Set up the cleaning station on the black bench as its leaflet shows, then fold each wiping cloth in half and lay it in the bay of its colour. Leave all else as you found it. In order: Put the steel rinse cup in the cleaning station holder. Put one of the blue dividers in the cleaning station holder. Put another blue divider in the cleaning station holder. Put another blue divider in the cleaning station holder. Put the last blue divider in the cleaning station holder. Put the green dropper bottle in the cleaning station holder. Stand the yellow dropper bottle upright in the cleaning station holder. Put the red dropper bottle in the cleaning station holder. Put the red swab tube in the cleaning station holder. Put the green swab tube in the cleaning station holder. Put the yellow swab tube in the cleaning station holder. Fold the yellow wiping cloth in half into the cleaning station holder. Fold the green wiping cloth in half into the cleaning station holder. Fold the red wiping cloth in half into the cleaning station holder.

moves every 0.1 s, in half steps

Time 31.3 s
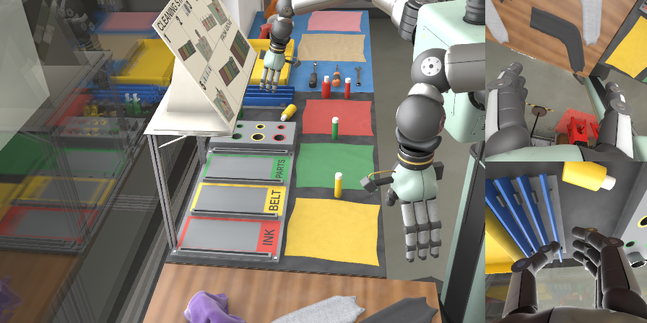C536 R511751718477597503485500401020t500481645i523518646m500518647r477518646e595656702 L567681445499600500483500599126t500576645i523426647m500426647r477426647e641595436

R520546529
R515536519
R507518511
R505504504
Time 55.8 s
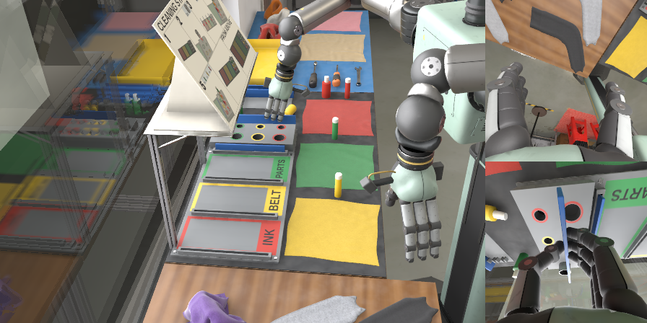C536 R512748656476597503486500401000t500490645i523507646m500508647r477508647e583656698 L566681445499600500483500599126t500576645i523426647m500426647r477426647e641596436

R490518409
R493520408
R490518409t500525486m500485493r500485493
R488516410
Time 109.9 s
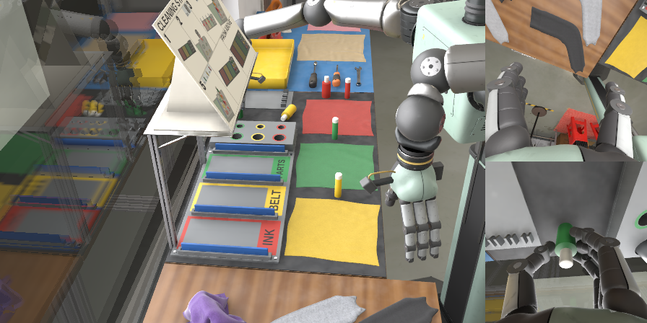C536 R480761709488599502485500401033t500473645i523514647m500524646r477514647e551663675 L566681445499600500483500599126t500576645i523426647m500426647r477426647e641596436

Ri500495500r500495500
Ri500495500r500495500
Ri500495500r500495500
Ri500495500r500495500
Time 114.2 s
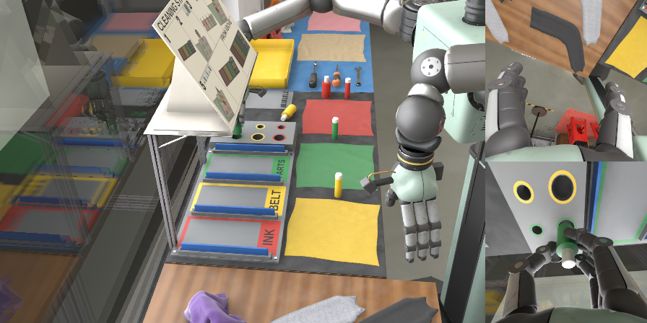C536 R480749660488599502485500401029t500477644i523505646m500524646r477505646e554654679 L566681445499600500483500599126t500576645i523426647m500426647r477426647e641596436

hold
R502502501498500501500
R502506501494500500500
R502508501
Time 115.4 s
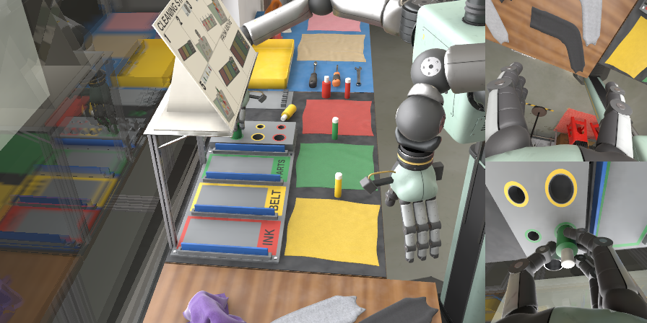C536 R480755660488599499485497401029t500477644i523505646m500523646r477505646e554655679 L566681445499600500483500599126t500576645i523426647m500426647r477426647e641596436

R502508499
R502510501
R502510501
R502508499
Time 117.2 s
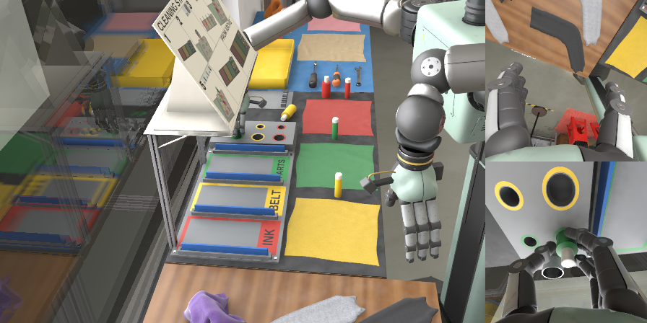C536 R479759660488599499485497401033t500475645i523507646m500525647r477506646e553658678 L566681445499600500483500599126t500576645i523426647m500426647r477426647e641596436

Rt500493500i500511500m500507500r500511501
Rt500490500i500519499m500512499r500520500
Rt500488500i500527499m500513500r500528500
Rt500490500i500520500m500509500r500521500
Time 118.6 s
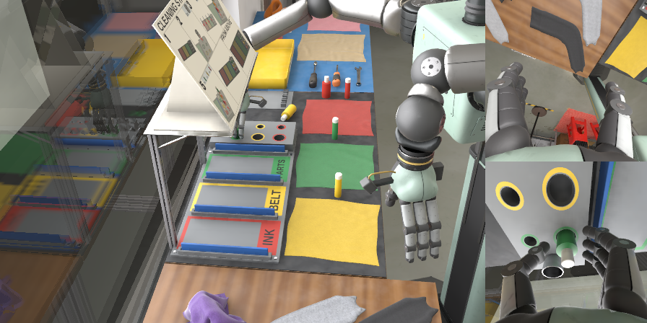C536 R479759660488599499485497401053t500464645i523534647m500535647r477535646e553657678 L566681445499600500483500599126t500576645i523426647m500426647r477426647e641596436

R502474501
R502456499
R506442502
R507438504
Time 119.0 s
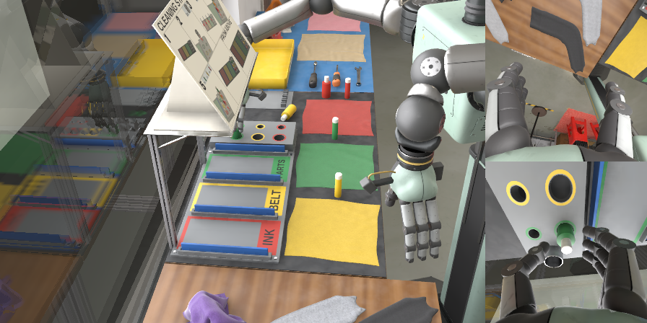C536 R480751660488599499485497401053t500464645i523534647m500534647r477535646e555654680 L566681445499600500483500599126t500576645i523426647m500426647r477426647e641596436

R506458502
hold
hold
R500500500
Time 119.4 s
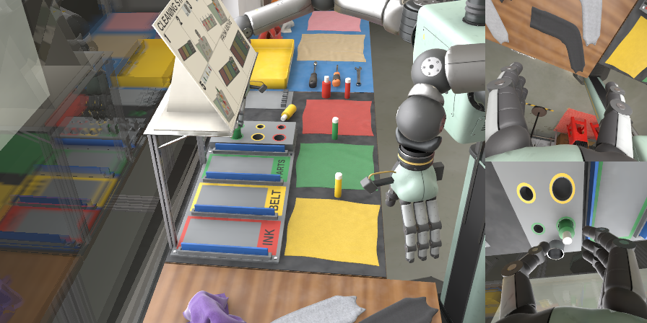C536 R480746660488599499485497401053t500464645i523534647m500534647r477535646e556653681 L567681445499600500483500599126t500576645i523426647m500426647r477426647e641596436

R503498503500502500500
R512496510500508500500
R519492519498516499500
R529490528499524498500
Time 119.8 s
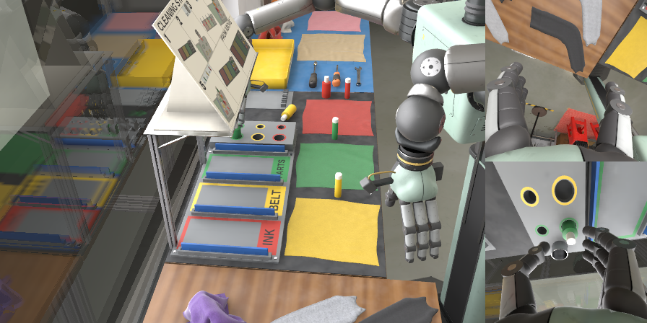C536 R482745663488599499478497402053t500464645i523534647m500534647r477535646e558653682 L566681445499600500483500599126t500576645i523426647m500426647r477426647e641596436

R535488536499530496500
R536488538499534496500
R538488539497534495500e526492518
R539488537499534496500
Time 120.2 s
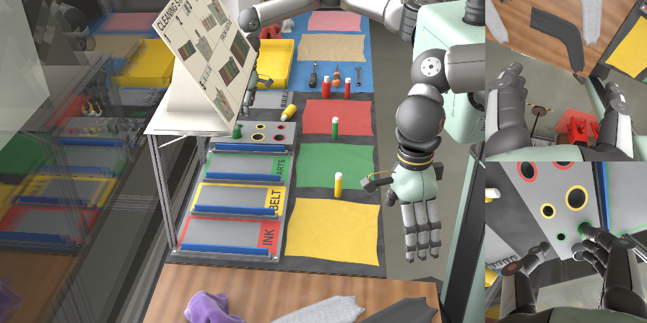C536 R490743671491600501455497411053t500464645i523534647m500534647r477535646e564652687 L566681445499600500483500599126t500576645i523426647m500426647r477426647e641596436

R536490532501534496500
R535496530501532498500
R533500529502532499500
R532502526505534497500
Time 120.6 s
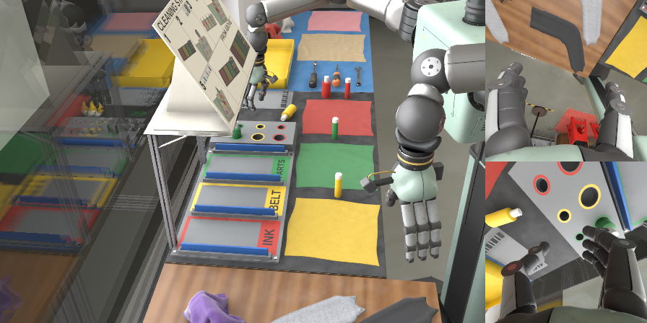C536 R497742678493600503434498425053t500464645i523534647m500534647r477535646e570652691 L567681445499600500483500599126t500576645i523426647m500426647r477426647e641596436

R530500524505534497500
R530500524504532499500
R534502527504534499500
R532502525504534499500
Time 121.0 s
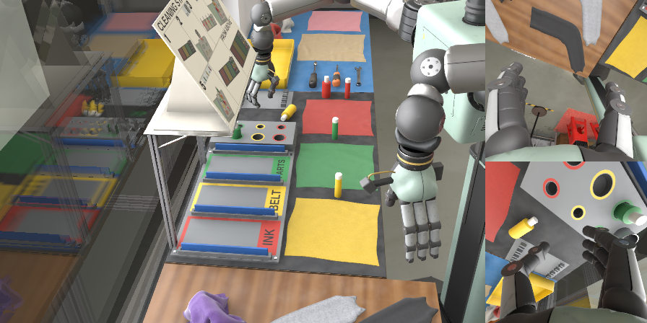C536 R504743683496600508417501444053t500464645i523534647m500534647r477535646e574653694 L566681445499600500483500599126t500576645i523426647m500426647r477426647e641596436

R532502525504534499500
R530502524504532499500
R530504524505532497500
R529504521505534497500
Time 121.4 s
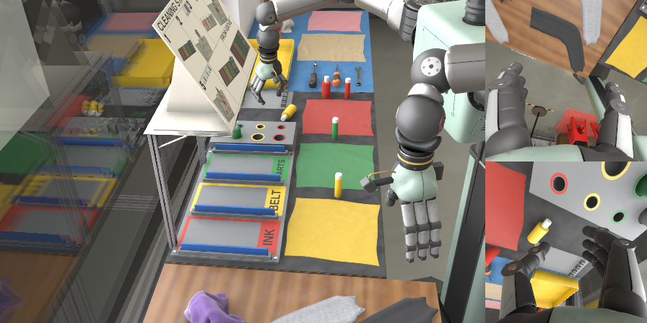C536 R510744689500599512406504467053t500464645i523534647m500534647r477535646e578654696 L567681445499600500483500599126t500576645i523426647m500426647r477426647e641596436

R528504519506534500500
R526506516508532500500
R523508513510532501500
R520510510511532499500
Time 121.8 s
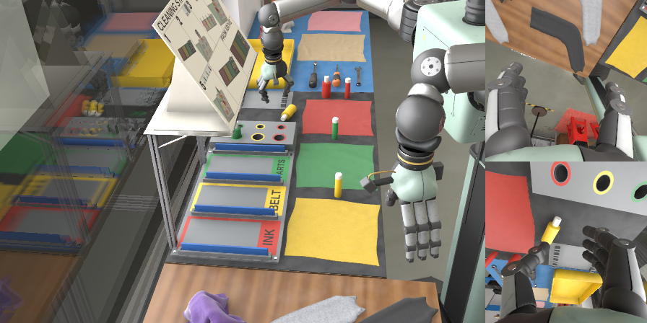C536 R516746693503598518400505492053t500464645i523534647m500534647r477535646e580654696 L567681445499600500483500599126t500576645i523426647m500426647r477426647e641596436

R518510510513530500500e485496493 Le494500500
R518512510513530500500e487492494
R516510509512532502500e483492493 Le498500499
R518512510513532500500e482492490
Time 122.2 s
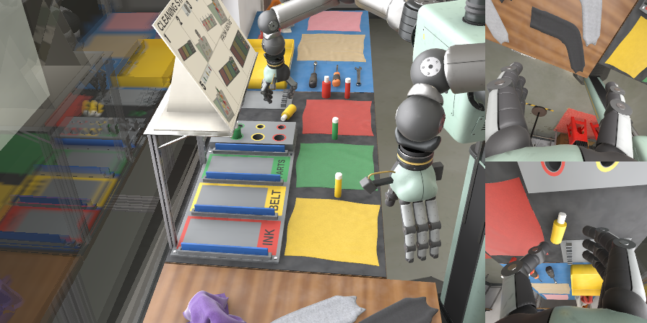C536 R519749695509596525401504517053t500464645i523534647m500534647r477535646e577653695 L566681445499600500483500599126t500576645i523426647m500426647r477426647e641596436

R518510510513532500500e481494488
R520512510515532500500e482494490
R518512510512530502500e481494488
R513508506510524501500
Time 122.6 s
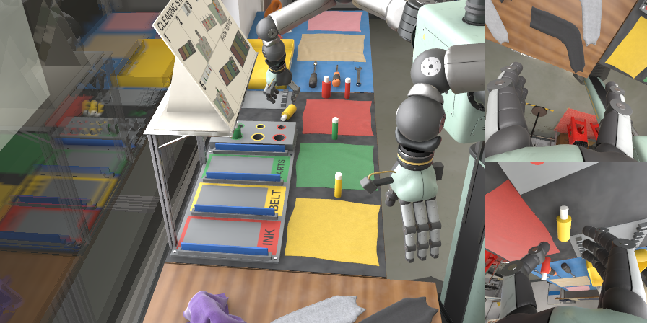C536 R523751698515594532408501540053t500464645i523534647m500534647r477535646e574652693 L566681445499600500483500599126t500576645i523426647m500426647r477426647e641596436

R511504505506516500500
R508502502502508499500
hold
hold
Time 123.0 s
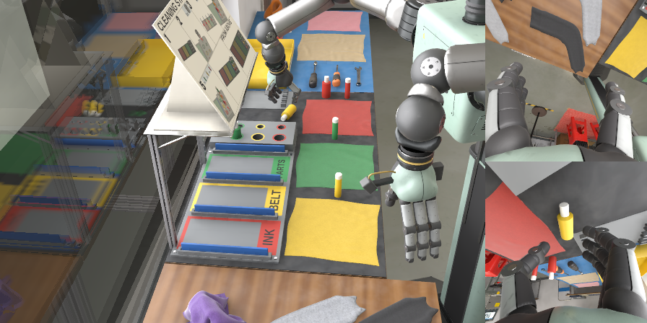C536 R524752698518593533412500547053t500464645i523534647m500534647r477535646e572652692 L566681445499600500483500599126t500576645i523426647m500426647r477426647e641595436

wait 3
R501498498
hold
hold
R502498499
hold
Ri500501500
Rt500495502i500510501m500505502r500510502
Rt500482504i500529501m500518503r500531501
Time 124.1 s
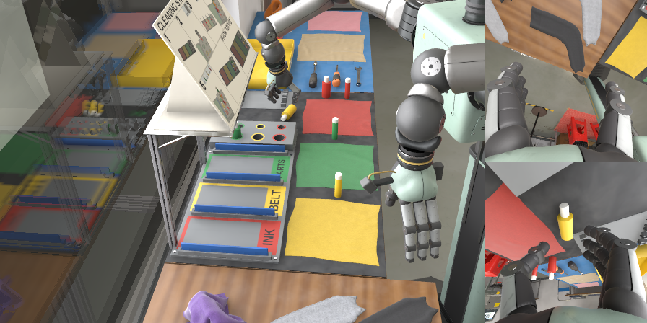C536 R524752698518593533412500547059t500461646i523540648m500538648r477541648e572652692 L566681445499600500483500599126t500576645i523426647m500426647r477426647e641595436

Rt500472502i500551493m500531501r500547495
Rt500468499i500553484m500532498r500548487
Rt500478498i500538482m500522497r500536483
Rt500487497i500517489r500519488
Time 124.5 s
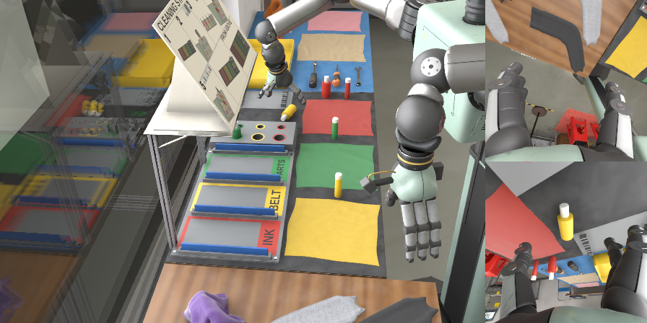C536 R524752698518593533412500547124t500430647i523597634m500572647r477594635e572652692 L566681445499600500483500599126t500576645i523426647m500426647r477426647e641595436

Rt500492497i500508493r500511492
Rt500495498
Rt500499499m500499500r500503497
R502504501t500504500m500495500
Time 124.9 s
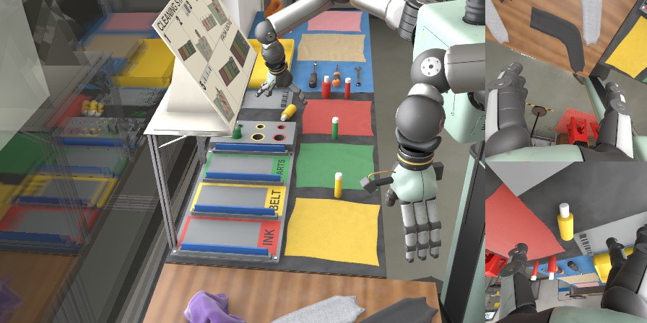C536 R524752698518593533412500547126t500426645i523602629m500572647r477601630e572652692 L566681445499600500483500599126t500576645i523426647m500426647r477426647e641595436

R502508501t500508500m500492500
R504510501t500510499m500491499
R504510501t500510499m500490499
R504510501t500508499m500490499
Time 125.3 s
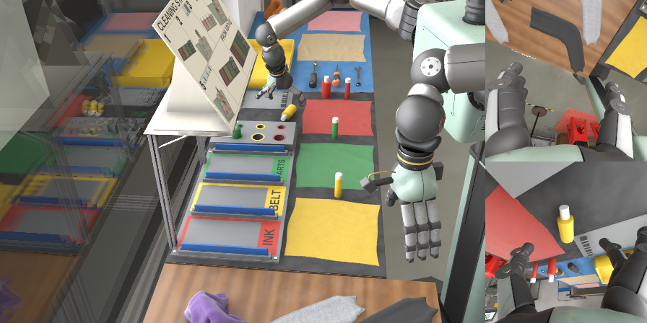C536 R524755699518593533412500547104t500438645i523602629m500560647r477598633e571653692 L566681445499600500483500599126t500576645i523426647m500426647r477426647e641595436

R502510501t500507500m500490500
R502508501t500506500m500490500
R502508501t500506500m500489500
R504510501t500507500m500489500
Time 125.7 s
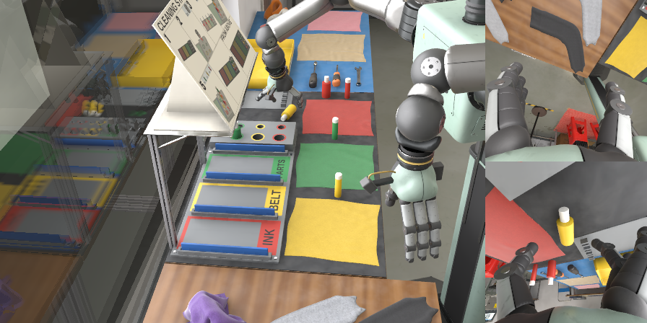C536 R525757699518593533412500547085t500445645i523602629m500547646r477598633e571653692 L566681445499600500483500599126t500576645i523426647m500426647r477426647e641595436

R504510501499500502500t500508500m500488500
R502510501t500509500m500489500
R502508499t500509500m500495500
R502508499t500509499m500496500
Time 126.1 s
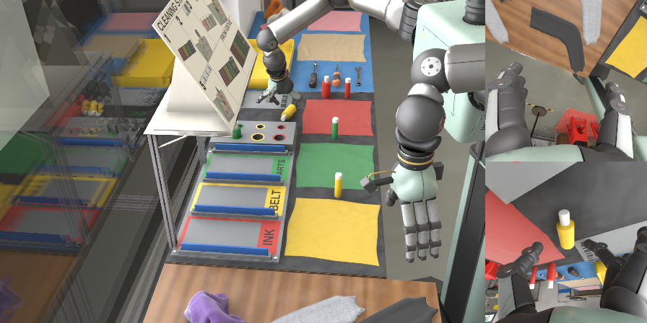C536 R525760699517593533412500547065t500454645i523602629m500537646r477598633e571654692 L567681445499600500483500599126t500576645i523426647m500426647r477426647e641595436

R502510501t500509499
R504510501t500508500
R504510501t500505500
R502508501t500505500m500499500
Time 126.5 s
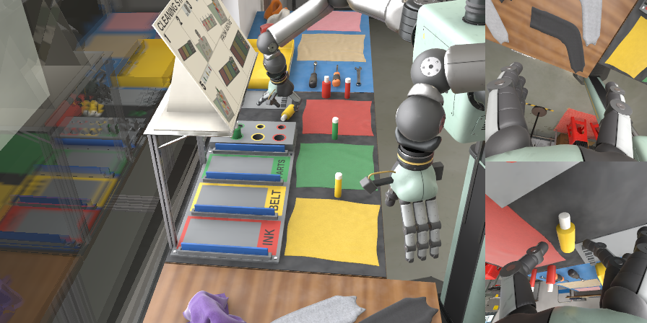C536 R525763699517593533412500547055t500462645i523602629m500535646r477598633e570655691 L566681445499600500483500599126t500576645i523426647m500426647r477426647e641595436

R502508501t500503500i500500501m500494500r500504497
R504510501t500501500m500499500r500504496
R504510501t500501500
R502510501
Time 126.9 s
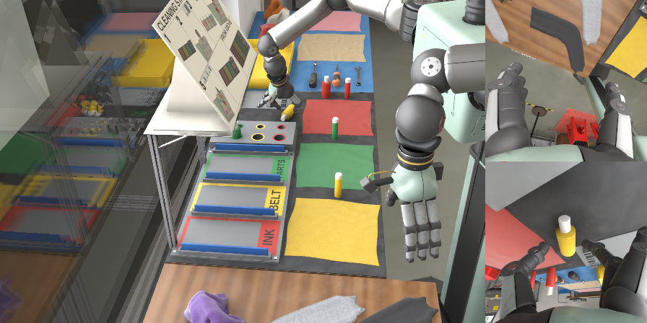C536 R525765700517593533412500547052t500464645i523602629m500533647r477601630e569656691 L566681445499600500483500599126t500576645i523426647m500426647r477426647e641595436

R502508501
R502508501e491498495
R502510501i500500499
R502510501
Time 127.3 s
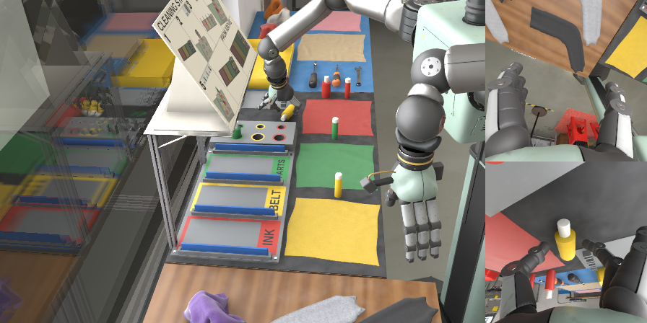C536 R525768700517593533412500547052t500464645i523601630m500534647r477602629e568656690 L567681445499600500483500599126t500576645i523426647m500426647r477426647e641596436

R504510501i500501499
R504508501
R504508499
R502510499
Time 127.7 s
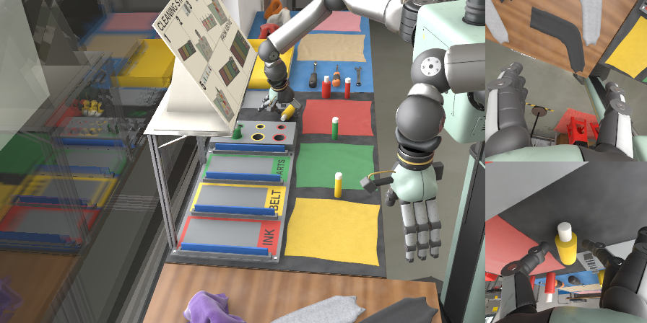C536 R526770700517593533412500547052t500464645i523603629m500534647r477602629e568657690 L567681445499600500483500599126t500576645i523426647m500426647r477426647e641596436

R502508501
hold
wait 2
Rt500503500m500497500
Rt500505500m500495500
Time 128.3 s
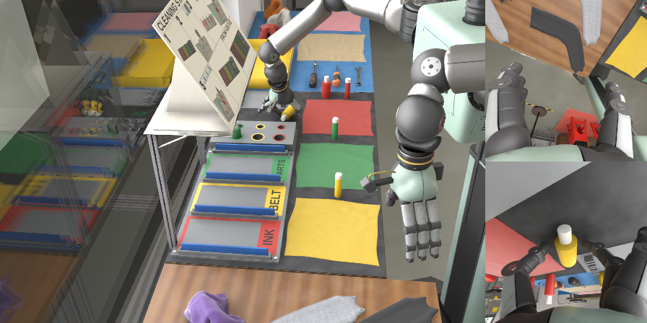C536 R526771700517593533412500547050t500465645i523603629m500532647r477602629e567657690 L567681445499600500483500599126t500576645i523426647m500426647r477426647e641596436

Rt500505500
Rt500505500m500495500
Rt500505500m500495500
Rt500505500m500495500
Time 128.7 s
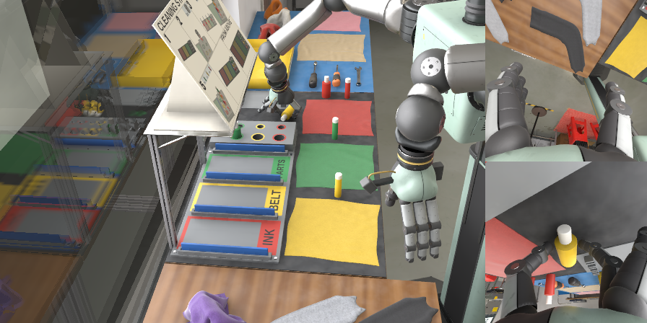C536 R526771700517593533412500547038t500471645i523603629m500526647r477602629e567657690 L566681445499600500483500599126t500576645i523426647m500426647r477426647e641596436

Rt500505500m500495500
Rt500505500m500495500
Rt500505500m500495500
Rt500502499m500497499
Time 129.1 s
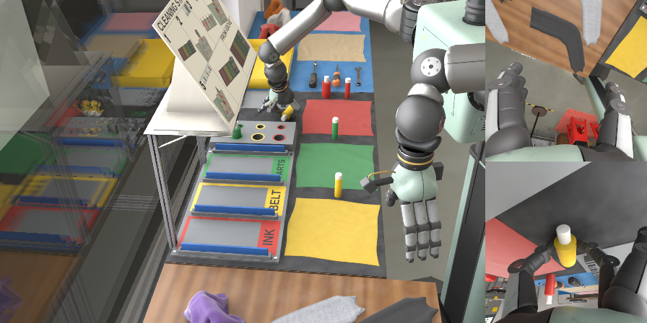C536 R526771700517593533412500547031t500475645i523603629m500523647r477602629e567657690 L566681445499600500483500599126t500576645i523426647m500426647r477426647e641596436

Rt500507498i500497503m500489496r500498502
Rt500512496i500494505m500480493r500496504
Rt500515495i500494505m500478491r500494505
Rt500515495i500494505m500478492r500494505
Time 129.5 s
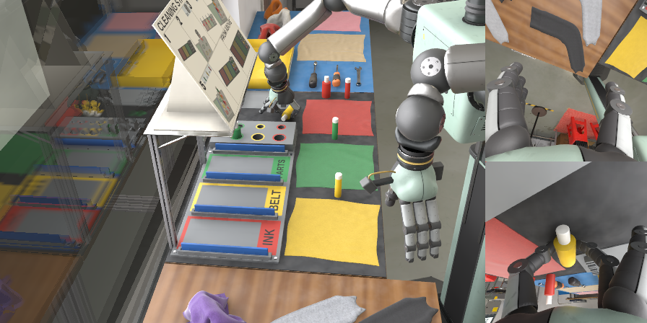C536 R525771700517593533412500547027t500476644i523597634m500521646r477598633e567657690 L566681445499600500483500599126t500576645i523426647m500426647r477426647e641596436

Rt500515495i500494505r500494505
Ri500493505r500493505
Ri500493505r500493505
R502492499r500493504
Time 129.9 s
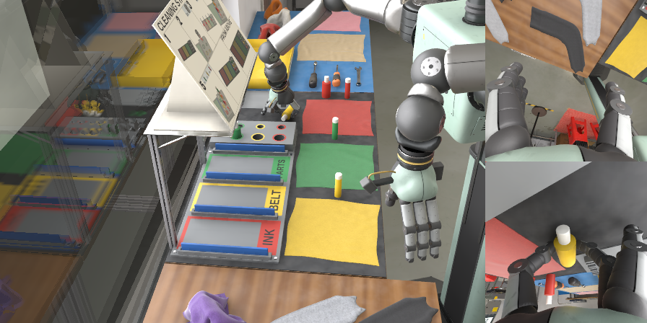C536 R526771700517593533412500547027t500476644i523590639m500521646r477590639e567657690 L566681445499600500483500599126t500576645i523426647m500426647r477426647e641596436

R502482499i500496503r500493504
R502470501r500494504
R502458501i500499500r500494503
R502450499
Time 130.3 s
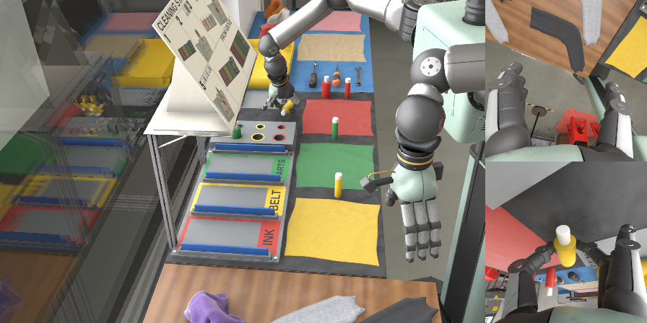C536 R526764700517593533412500547027t500476644i523586642m500521646r477582644e570656691 L566681445499600500483500599126t500576645i523426647m500426647r477426647e641596436

R502450499
R501452498i500504497r500497501
R499456496497502503500
R496462493490502505500
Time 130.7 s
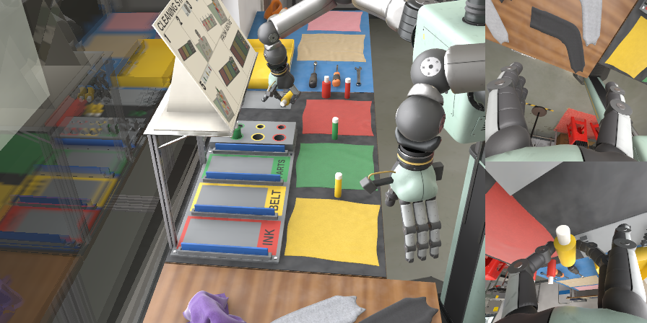C536 R525754700516594531412499547027t500476644i523583643m500521646r477579645e574653694 L566681445499600500483500599126t500576645i523426647m500426647r477426647e641596436

R493470488483502509500
R491476483479502512500
R489480482477504514500
R488482479474504515500
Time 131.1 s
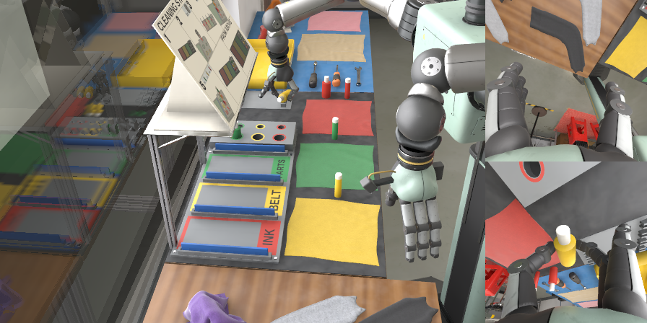C536 R522750696507599515413499550027t500476644i523583643m500521646r477579645e582653697 L567681445499600500483500599126t500576645i523426647m500426647r477426647e641596436

R488484479473504515500
R488482479474504515500
R488482479474504515500
R488482479474504515500
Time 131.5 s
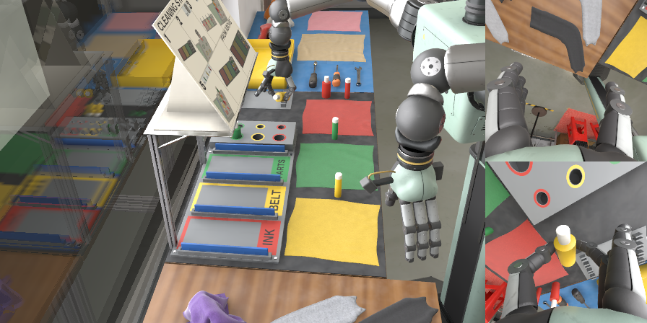C536 R519747691496600495415499552027t500476644i523583643m500521646r477578645e590654700 L566681445499600500483500599126t500576645i523426647m500426647r477426647e641596436

R489484480474504517500
R488486478474504517500
R488490478474502517500
R487492475474502517500
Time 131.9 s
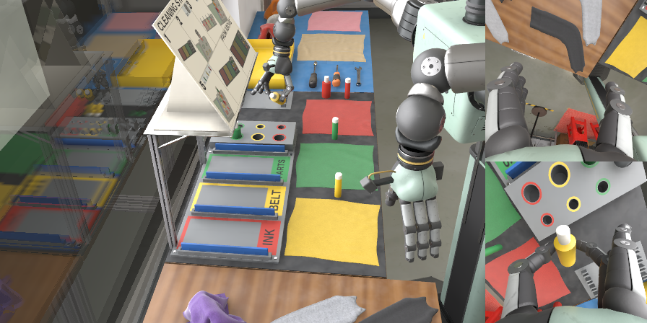C536 R515744685483596476416499554027t500476644i523583643m500521646r477578645e597656702 L567681445499600500483500599126t500576645i523426647m500426647r477426647e641596436

R487496473474504517500
R486498471474504517500
R486500471476504518500
R486500471476504518500
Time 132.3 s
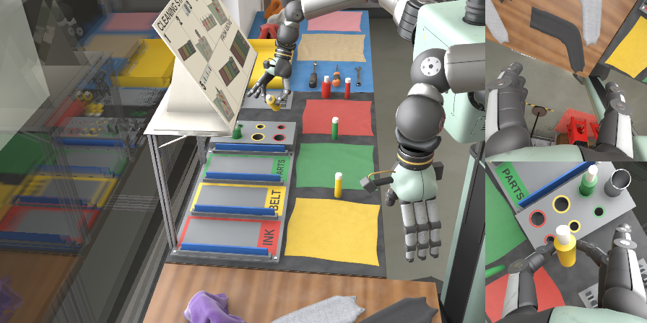C536 R511744679470586459418499557027t500476644i523583643m500521646r477578645e603658703 L566681445499600500483500599126t500576645i523426647m500426647r477426647e641596436

R488500471476504518500e523514501
R488498471476504518500e520516502
R486498471475504520500
R486500471475504520500
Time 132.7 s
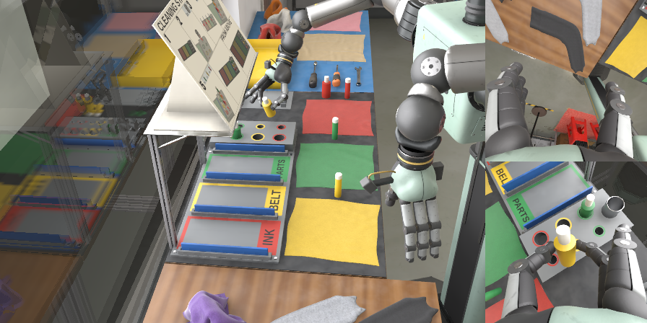C536 R507744672458572445420499560027t500476644i523583643m500521646r477578645e607660703 L567681445499600500483500599126t500576645i523426647m500426647r477426647e641596436

R486500471476504518500e502496501
R484502470476504518500e494496500
R485504468476504518500e488496498
R483504468476504518500e478498497
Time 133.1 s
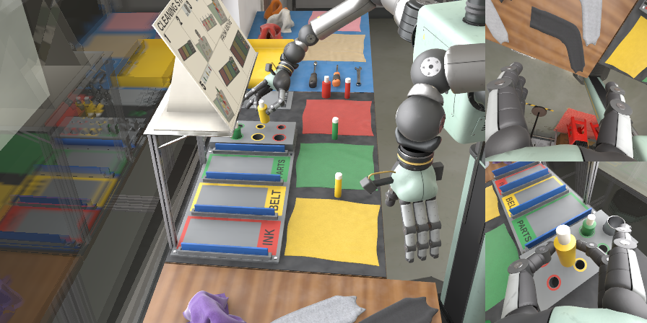C536 R503745665448555435422500562027t500476644i523583643m500521646r477578645e607660703 L566681445499600500483500599126t500576645i523426647m500426647r477426647e641596436

R480508464478506518500e458496495
R481514467480506517500e442498491
R484518470485504514500
R490518478491504510500
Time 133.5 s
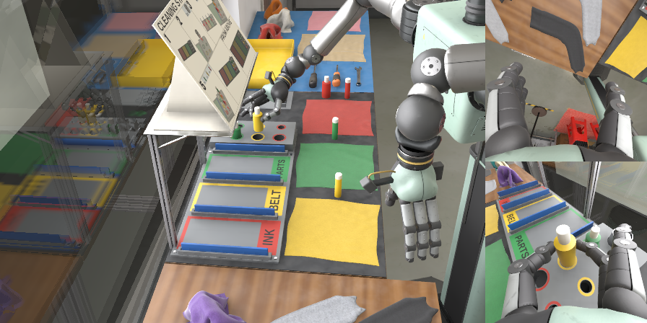C536 R499748658441540430424500565027t500476644i523583643m500521646r477578645e595659701 L566681445499600500483500599126t500576645i523426647m500426647r477426647e641596436

R495514488494502505500
R500508494
R501502496499500502500
hold
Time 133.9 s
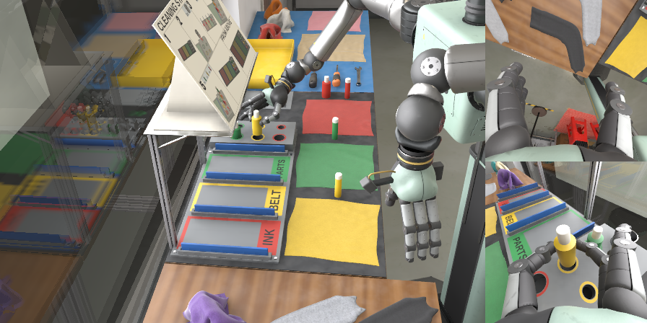C536 R498750657440538430424500565027t500476644i523583643m500521646r477578645e589660700 L567681445499600500483500599126t500576645i523426647m500426647r477426647e641596436

hold
hold
R502500501
R502504501496500501500
R502508501493500502500
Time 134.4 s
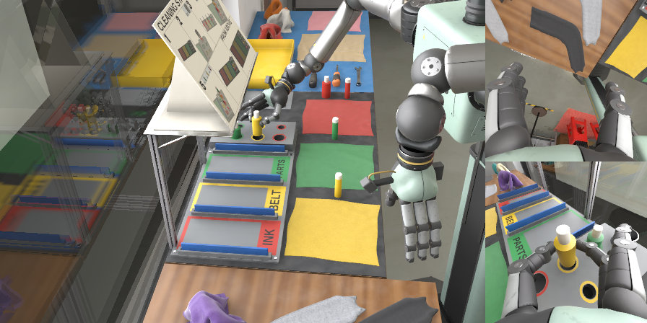C536 R498751658439536429424501565027t500476644i523583643m500521646r477578645e588661699 L567681445499600500483500599126t500576645i523426647m500426647r477426647e641596436

R502510499e484518491
R502510499
R505510497
R502508499
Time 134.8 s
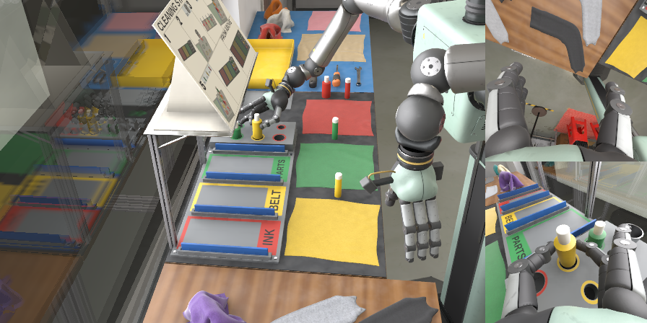C536 R498754658439535429424501565027t500476644i523583643m500521646r477578645e585664698 L567681445499600500483500599126t500576645i523426647m500426647r477426647e641595436

R502508501
R501508498
R502510499
R502510499
